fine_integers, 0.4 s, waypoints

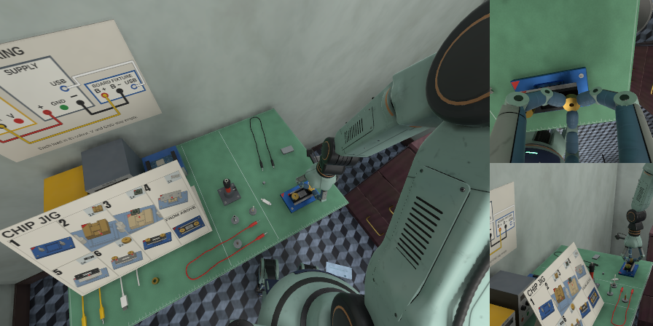R 339 13 40, 0 0 -100, -10 -99 0, 19, tips 0 -18 132, 17 8 131, -14 10 131. Base. Camera 38 219 709, 49 7 -87, 13 -99 0
33909,1283,3980,31364,-1639,-30,1949,0,-1772,13157,1655,790,13128,-1404,989,13096,0,0,0

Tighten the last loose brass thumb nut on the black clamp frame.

33799,1281,3895,31172,-3818,-10,463,0,-593,12364,-319,475,11841,-124,-227,11973,-3,-22,0
